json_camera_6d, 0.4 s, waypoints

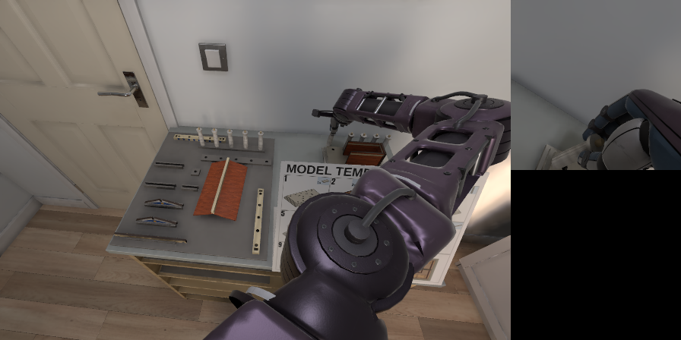R 264 -133 754, 6 60 79, 32 -77 56, 9, tips 13 29 104, 20 50 105, 5 50 105, -8 34 53, -18 33 48. Base. Head -56 50. Camera 616, 0 -64 -77
{"arm": {"position": [0.264, -0.133, 0.754], "rotation": [-0.947, -0.218, 0.236, 0.316, -0.767, 0.559], "gripper": 0.009, "thumb": [0.013, 0.029, 0.104], "index": [0.020, 0.050, 0.105], "middle": [0.005, 0.050, 0.105], "ring": [-0.008, 0.034, 0.053], "little": [-0.018, 0.033, 0.048]}, "base": [0.000, 0.000, 0.000], "head": [-0.981, 0.876]}

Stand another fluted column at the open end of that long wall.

{"arm": {"position": [0.291, -0.133, 0.768], "rotation": [-0.935, -0.241, 0.260, 0.348, -0.764, 0.543], "gripper": 0.000, "thumb": [0.013, 0.031, 0.104], "index": [0.020, 0.049, 0.105], "middle": [0.005, 0.049, 0.105], "ring": [-0.008, 0.034, 0.053], "little": [-0.017, 0.034, 0.048]}, "base": [0.000, 0.000, 0.000], "head": [-0.978, 0.876]}
